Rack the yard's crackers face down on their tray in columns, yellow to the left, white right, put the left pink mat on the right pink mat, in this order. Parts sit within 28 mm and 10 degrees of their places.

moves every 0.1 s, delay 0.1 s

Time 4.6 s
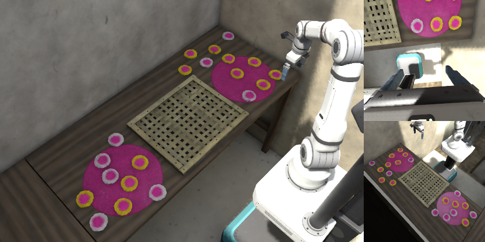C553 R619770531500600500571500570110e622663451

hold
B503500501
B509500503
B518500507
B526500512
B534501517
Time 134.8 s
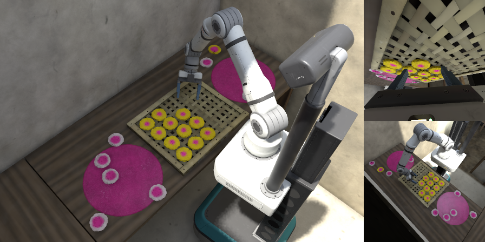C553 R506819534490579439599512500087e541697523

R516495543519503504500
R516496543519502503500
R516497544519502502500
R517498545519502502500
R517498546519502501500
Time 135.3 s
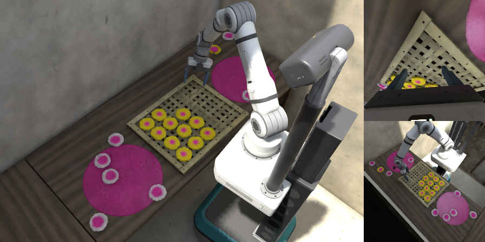C553 R513817555482592466598519500090e551689521

R517498547520502500500
R517499548520501500500
R518499549519501500500
R518500549519500499500
R518500550520500498500
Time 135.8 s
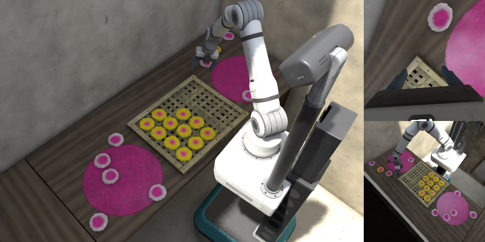C553 R522816580479598501598520504090e557688522

R518501551520500498500
R519501551519500498500
R519502551519500497500
R519503552519500496500
R518504552519499496500
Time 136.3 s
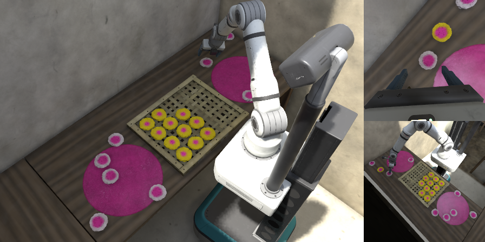C553 R531816607482592534598515511090e561693528

R518505551519499497500
R518506548519499496500
R517507544517499496500
R513506534513500497500
R507505521509500498500
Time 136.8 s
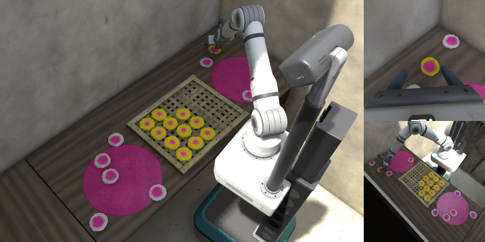C553 R541819636487575565599503516090e563704538

R503502510
R502501503
R501500501501500500500
hold
hold
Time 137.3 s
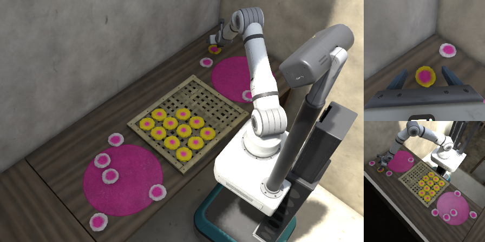C553 R544820642488569571599500516090e564708540

hold
R500508501
R500517502
R500524503501500500500
R500524503502500500497
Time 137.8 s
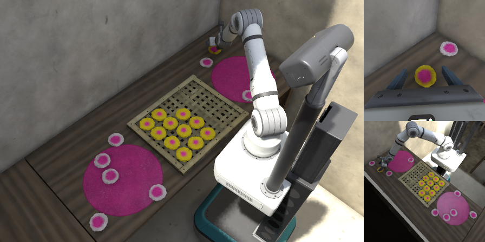C553 R543825643488569571599500516090e563711542

R500523501
R500520500
R500513500500500500497
R500508500
R500503500
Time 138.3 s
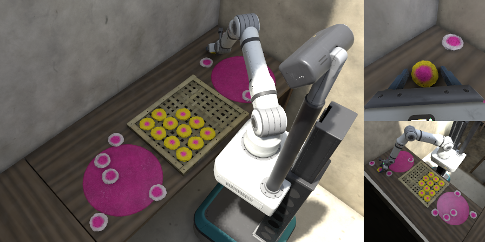C553 R543835643488568572599500516084e563719546

hold
R500500500
R500500500500500500497
hold
R500500500500500500497
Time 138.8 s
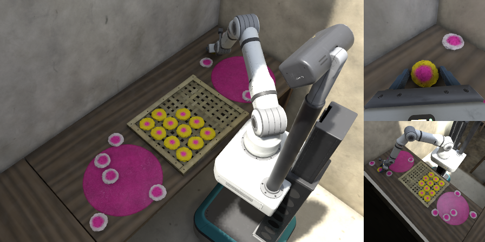C553 R543836643488568572599500516081e562720546

hold
R500500500500500500497
hold
R500500500500500500497
hold
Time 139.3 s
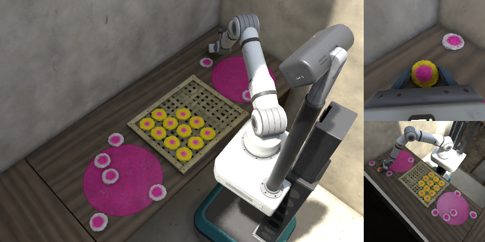C553 R543836643488568572599500516073e562720546

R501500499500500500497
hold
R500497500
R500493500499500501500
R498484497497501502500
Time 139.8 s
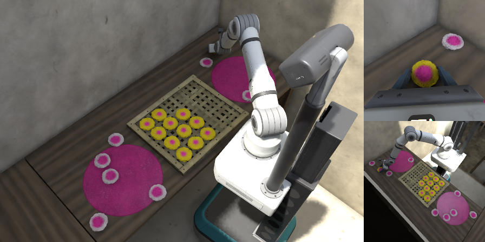C553 R543835643488568572599500516072e563720546

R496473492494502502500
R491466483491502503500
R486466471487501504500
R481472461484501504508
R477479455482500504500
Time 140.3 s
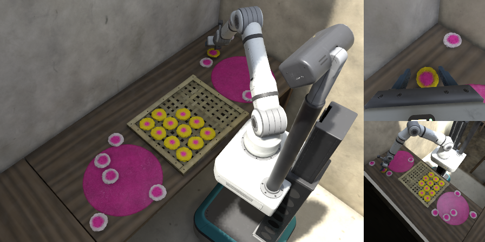C553 R539821634486578561599508513071e562706539

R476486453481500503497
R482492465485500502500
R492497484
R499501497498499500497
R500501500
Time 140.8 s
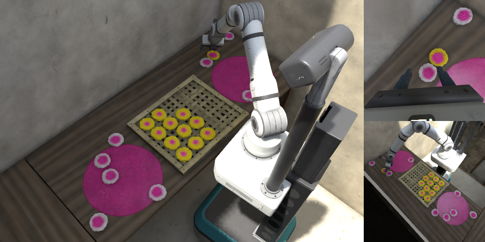C553 R531815618483589542599514510066e560695530

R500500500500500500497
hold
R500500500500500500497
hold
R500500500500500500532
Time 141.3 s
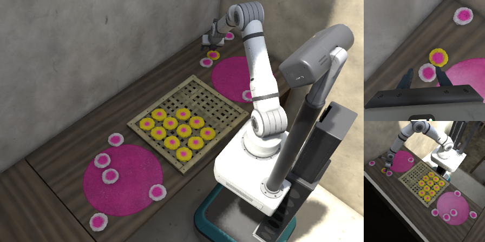C553 R531815618483589542598514511058e560695530

hold
hold
hold
hold
hold
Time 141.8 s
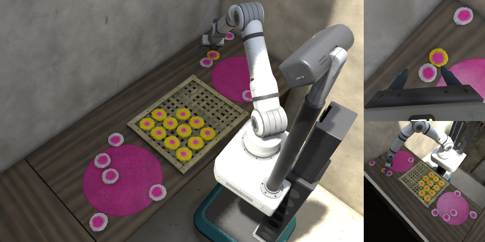C553 R531815618483589542598514511084e560696530

hold
hold
R503498502503500500500
R506497506507499499500
R512499513512499498500
R516502519517499497500
